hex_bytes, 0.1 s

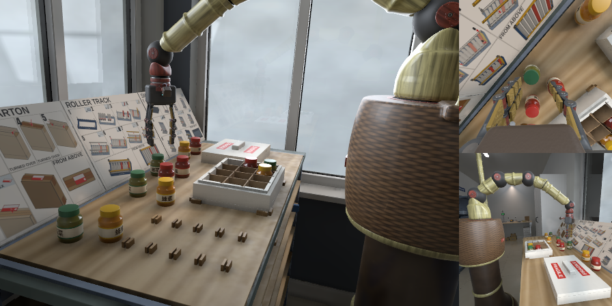R -218 254 1102, 2 100 -1, 89 -1 46, 60. Base. Camera 395, 1 26 97, 100 -6 0

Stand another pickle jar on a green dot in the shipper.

8167DF82B7F980C8018A9800800800
